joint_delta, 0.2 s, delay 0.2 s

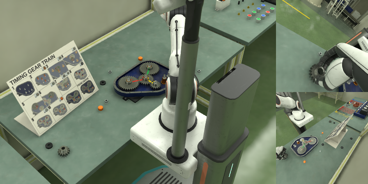R joints 47 55 70 -54 104 118, 385 -490 35, 0 0 -100, -99 17 0, 30, tips 22 41 176, 33 93 177, 9 92 178, -14 57 91, -30 56 82. Torso joints 540. Base. Camera -569 937 1322, 51 -54 -67, -73 -68 0

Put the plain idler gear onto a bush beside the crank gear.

R489438546483511470484t502529491i498487497m499483494r500501494l500501495 B500500500
